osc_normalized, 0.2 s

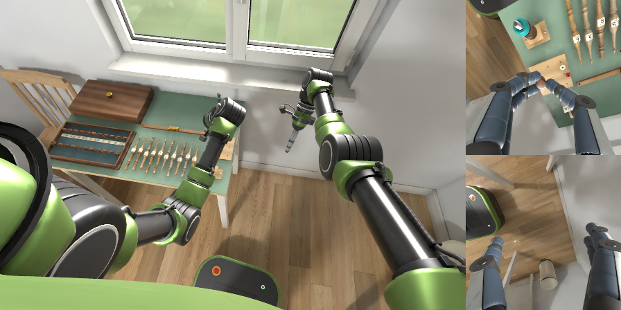R 680 -56 166, 9 1 -100, 99 -14 9, 126, tips 0 -75 146, 12 74 147, -12 74 147. L 564 231 152, 1 0 -100, 34 94 0, 7, tips 0 12 145, 12 -12 146, -12 -13 146. Camera 99 20 913, 48 15 -86, 29 -96 0

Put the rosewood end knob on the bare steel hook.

[0.000, 0.000, 0.000, 0.000, 0.000, 0.000, -1.00, 0.000, 0.000, 0.000, 0.000, 0.000, 0.000, 0.000, 0.000, 0.000, -0.152, -0.001, 0.155, 0.009, 0.005, 0.099, 1.00, 0.000, 0.000, 0.000, 0.000, 0.000, 0.000, 0.000, 0.000, 0.000]
